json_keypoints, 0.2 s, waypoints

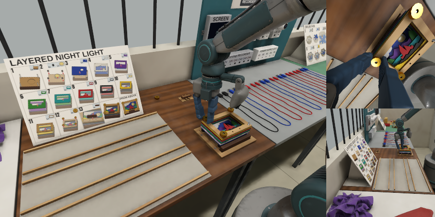R 405 97 83, -12 -9 -99, -78 -61 15, 22. Base. Camera -65 399 503, 78 -21 -59, -22 -97 5
{"arm": {"points": [419.7, 107.4, 201.7, 421.6, 109.6, 79.9, 388.6, 84.1, 86.2]}, "base": [0.0, 0.0, 0.000]}

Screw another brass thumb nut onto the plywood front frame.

{"arm": {"points": [420.3, 104.6, 201.6, 412.2, 104.3, 81.4, 392.4, 101.7, 84.5]}, "base": [-0.2, -0.1, 0.000]}
